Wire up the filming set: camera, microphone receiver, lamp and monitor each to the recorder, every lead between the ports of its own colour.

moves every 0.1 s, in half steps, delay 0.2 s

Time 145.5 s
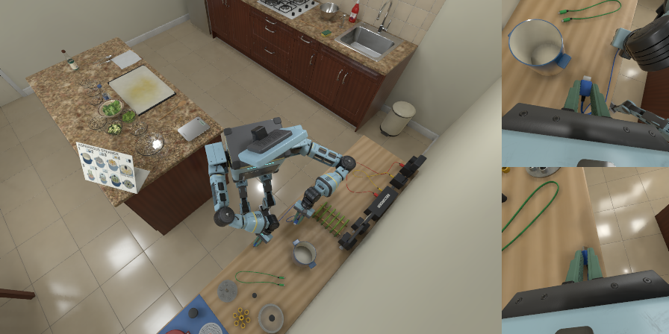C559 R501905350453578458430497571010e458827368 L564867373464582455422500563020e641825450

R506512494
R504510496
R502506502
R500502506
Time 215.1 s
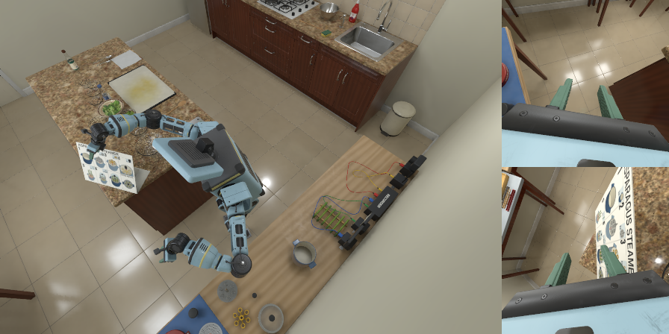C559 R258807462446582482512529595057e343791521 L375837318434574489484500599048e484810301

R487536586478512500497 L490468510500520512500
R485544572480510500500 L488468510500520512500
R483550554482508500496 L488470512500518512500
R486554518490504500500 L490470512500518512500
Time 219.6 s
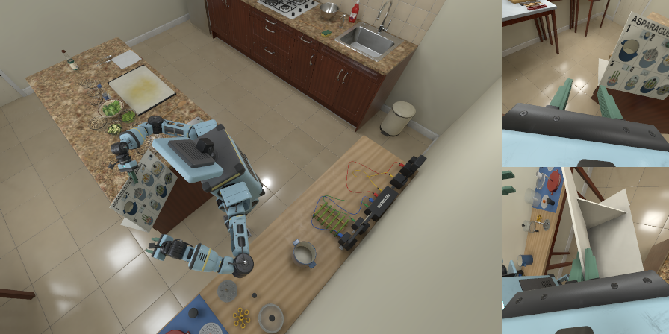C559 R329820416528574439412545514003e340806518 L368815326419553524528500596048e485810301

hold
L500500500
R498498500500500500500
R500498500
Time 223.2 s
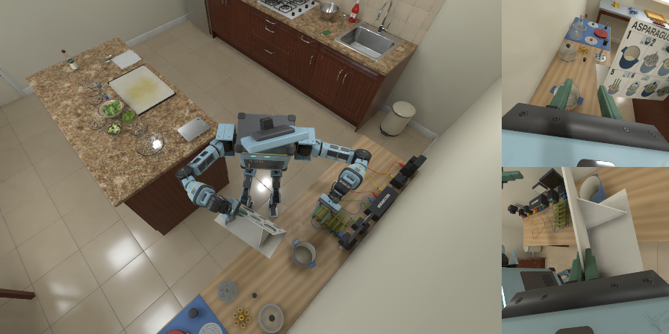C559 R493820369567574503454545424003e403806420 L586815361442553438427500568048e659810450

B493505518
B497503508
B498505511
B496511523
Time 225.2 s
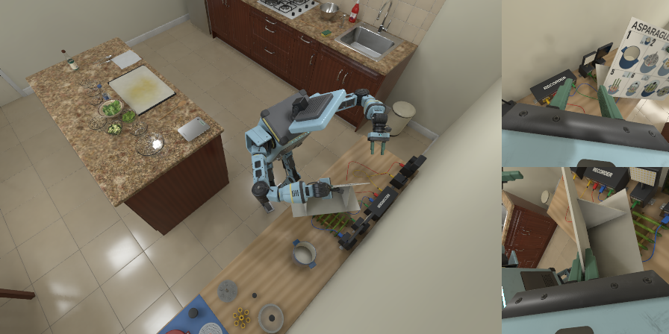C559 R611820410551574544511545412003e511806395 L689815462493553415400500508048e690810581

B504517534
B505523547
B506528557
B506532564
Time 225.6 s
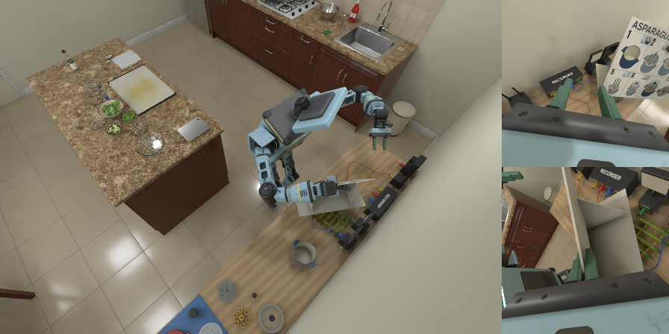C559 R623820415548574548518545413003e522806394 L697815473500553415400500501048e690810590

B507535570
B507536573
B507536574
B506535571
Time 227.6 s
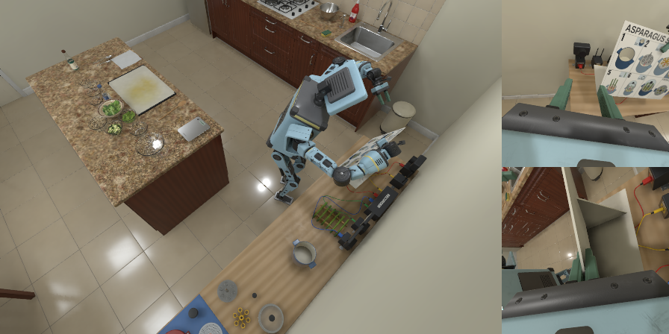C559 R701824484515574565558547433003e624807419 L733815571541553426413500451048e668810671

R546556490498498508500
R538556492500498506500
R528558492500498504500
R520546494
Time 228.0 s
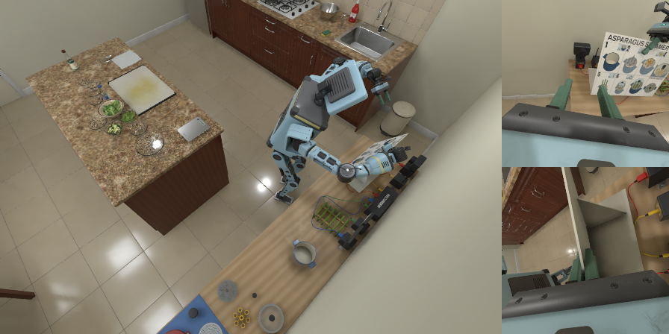C559 R712836482510576564556549434003e633811427 L733815571541553426413500451048e668810671

R512532498500500502500
R506518498
R502506500500500502500
R500500500
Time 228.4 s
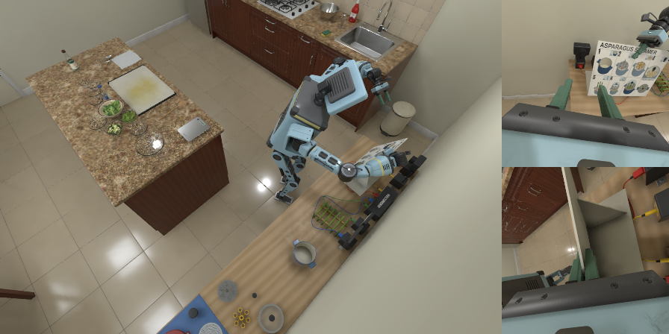C559 R716846481508576564556550434003e637816431 L733815571541553426413500451048e668810671

hold
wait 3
R498498500
hold
hold
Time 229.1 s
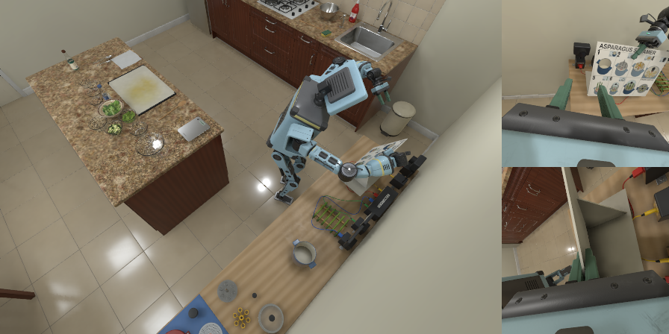C559 R716846481508576564556550434003e637816431 L733815571541553426413500451048e668810671

hold
R498500500
R500506500
R500510498
R500510500
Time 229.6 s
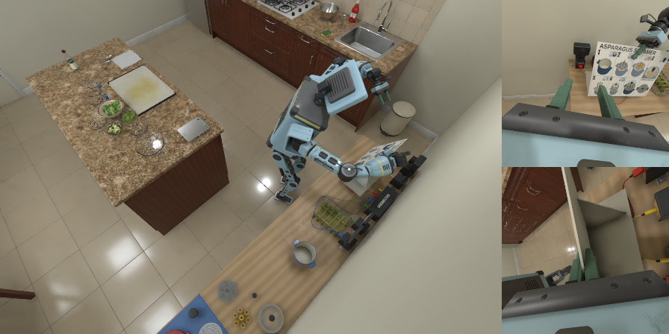C559 R716846481508576564556550434003e637816431 L733815571541553426413500451048e668810671

R500510500
R500510500
R498510500
R498508500
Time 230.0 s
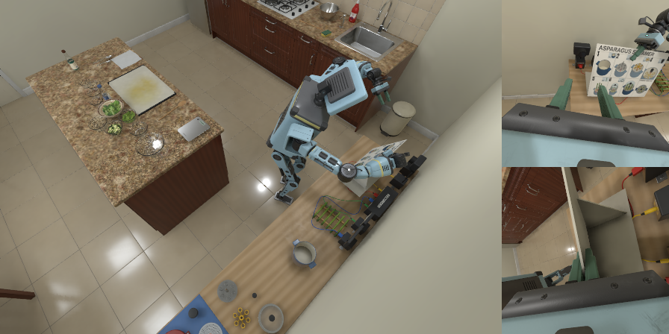C559 R716849481508576564556550434003e637817431 L733815571541553426413500451048e668810671

R500510500
R500510500
R500510500
R500510498
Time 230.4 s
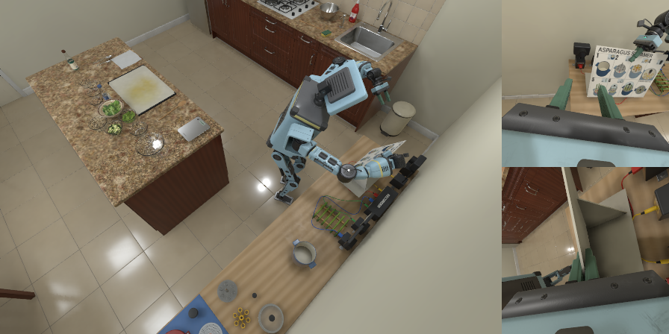C559 R716851481508576564556550434003e637818431 L733815571541553426413500451048e668810671

R500510498
R500510500
R500510500
R500510500
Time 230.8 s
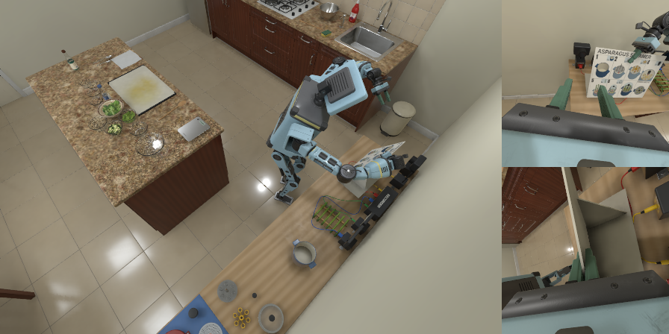C559 R716854481508576564556550434003e637819431 L733815571541553426413500451048e668810671

R500512500500500502500
R500512500
R500498500
R498496498
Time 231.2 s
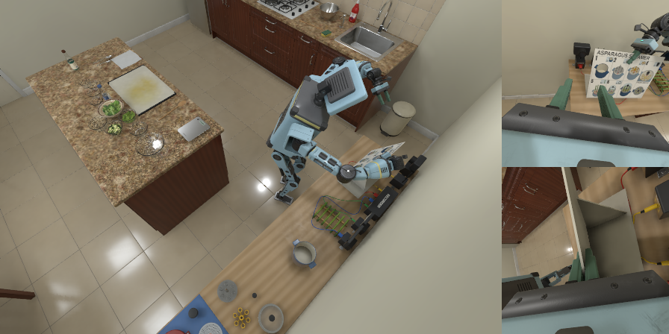C559 R716855481508576564556550434003e637820431 L733815571541553426413500451048e668810671

hold
hold
hold
R500500500
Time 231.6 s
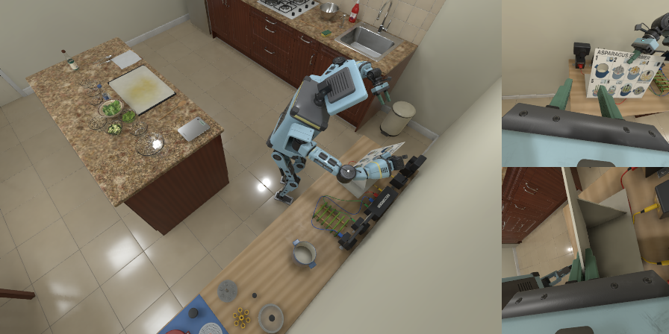C559 R716855481508576564556550434003e637820431 L733815571541553426413500451048e668810671

hold
R500502498
R500504500500500500540
R498504500498500500540
R500500500498500500533
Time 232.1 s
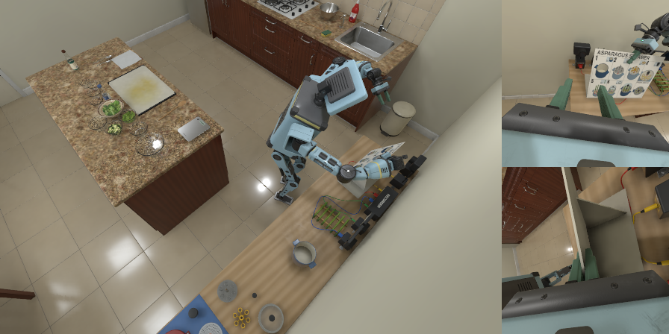C559 R716855481507576564556550434005e637820431 L733815571541553426413500451048e668810671

R500498500
R500500500
hold
R502496498
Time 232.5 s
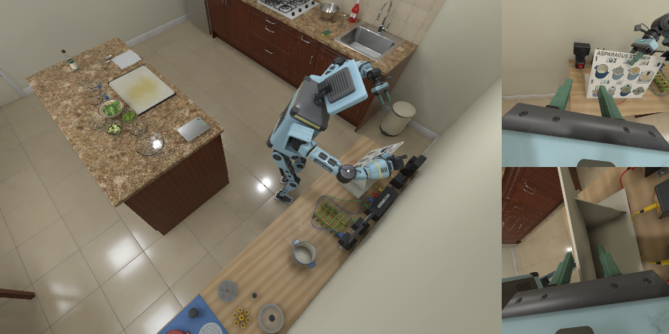C559 R716855481508577564556550434046e637820431 L733815571541553426413500451048e668810671

R506480492
R512462484
R520446478
R520436478500500500504
R512428486498502496500
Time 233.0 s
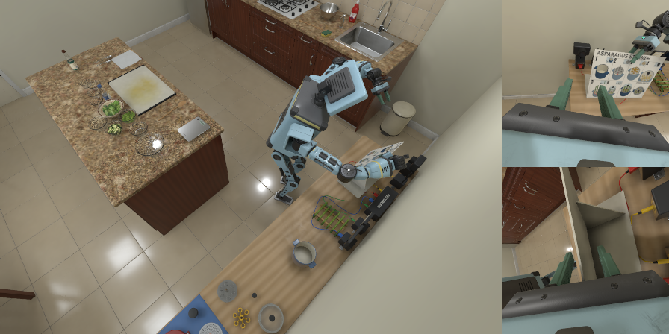C559 R718851479508577564556550434046e638818432 L733815571541553426413500451048e668810671

R498430500494502490508
R478442522490502484500
R462454542488504480509
R451458554486504476500
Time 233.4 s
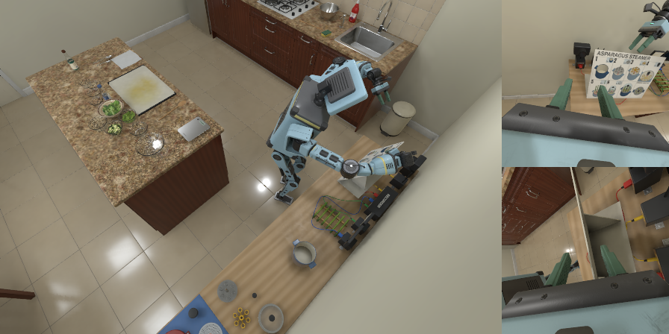C559 R720836477512578561558545432058e637809431 L733815571541553426413500451048e668810671

R445454559484504474503
R451460554486502478500
R466470540492500484500
R482484522496500492500
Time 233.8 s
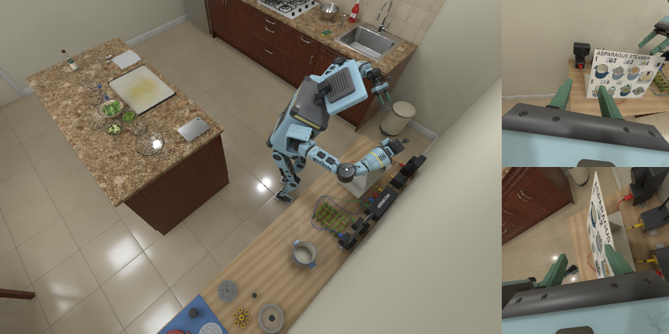C559 R709826488528581552562526426070e629804423 L733815571541553426413500452048e668810671

R494494508
hold
R500500500
hold
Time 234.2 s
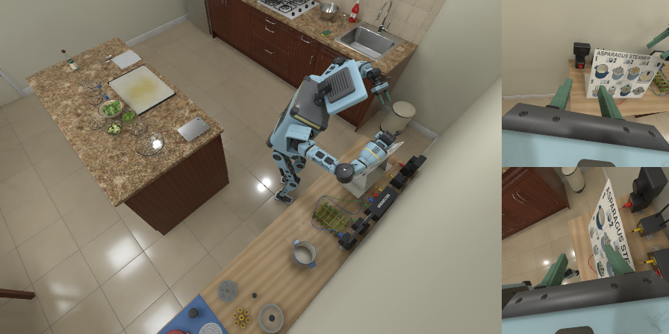C559 R705823492533580550563521425070e628803422 L733815571541553426413500451048e668810671

hold
hold
hold
hold
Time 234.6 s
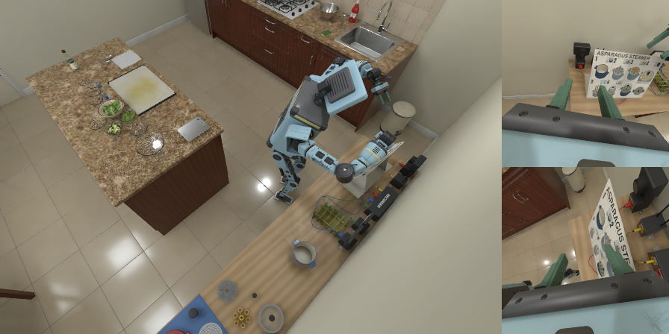C559 R705823492532580550563521425070e628803422 L733815571541553426413500451048e668810671

hold
hold
hold
hold
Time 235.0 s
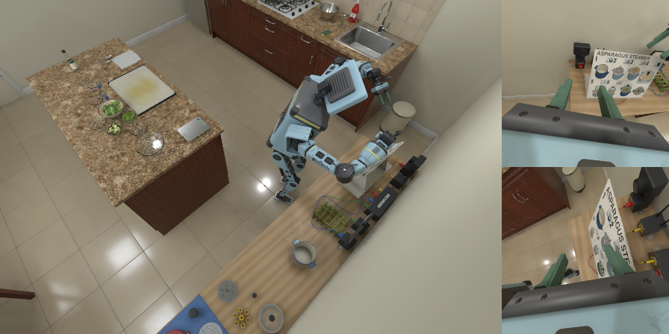C559 R705823492532580550563521425070e628803422 L733815571541553426413500451048e668810671

done
